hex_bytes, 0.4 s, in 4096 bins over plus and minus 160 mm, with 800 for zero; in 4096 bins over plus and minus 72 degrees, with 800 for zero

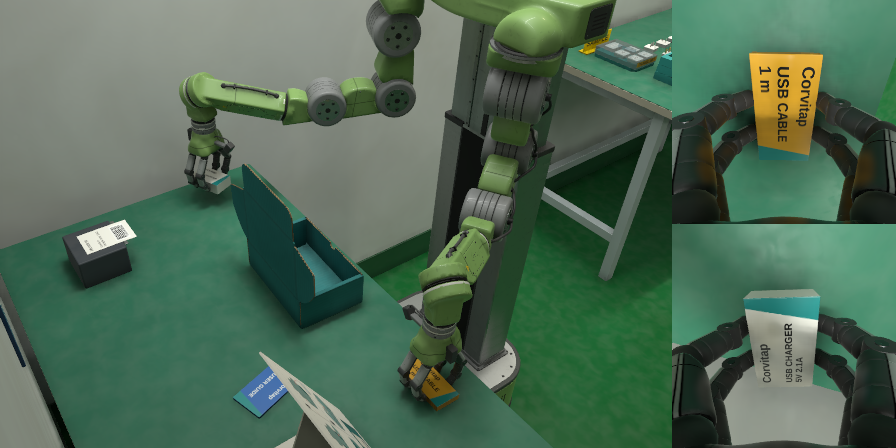R -321 972 1426, -1 100 0, -53 -1 -85, 51, tips 18 -34 146, 18 33 146, -18 33 146, -18 -33 146. L 191 1016 806, 0 100 0, 84 1 54, 50, tips 18 34 146, 18 -33 146, -18 -32 146, -18 34 146. Base. Camera 1830, 1 62 79, 100 -1 0

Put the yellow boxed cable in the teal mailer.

9897955628077FD737B85800800800800800800800800800800800800800800800800800800B828007F280080081C7FD80080C7F58007F4800800800800
